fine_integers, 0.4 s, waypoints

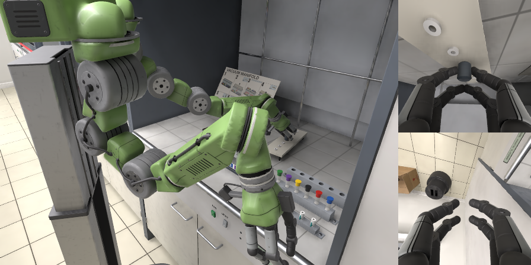R 374 -490 259, 25 -24 -94, 71 71 0, 17, tips 19 -17 147, 18 16 147, -18 16 146, -18 -16 146. L 804 283 73, 65 18 -74, -27 96 0, 19, tips 19 17 146, 18 -18 146, -18 -5 141, -18 5 141. Base. Camera 176 -808 695, 14 88 -46, 99 -17 -1
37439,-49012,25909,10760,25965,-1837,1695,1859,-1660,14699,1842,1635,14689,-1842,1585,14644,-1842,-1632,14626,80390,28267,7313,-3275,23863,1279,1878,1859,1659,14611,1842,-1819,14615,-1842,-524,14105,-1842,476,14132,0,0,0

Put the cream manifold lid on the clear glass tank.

37433,-49019,25907,10758,25963,-1841,1734,1860,-1690,14631,1842,1626,14693,-1842,1614,14654,-1842,-1639,14622,80337,28321,7632,-3261,23859,1272,393,1848,-1037,13293,1842,1979,12509,-1842,1684,12773,-1842,-1689,12860,-5,1,0
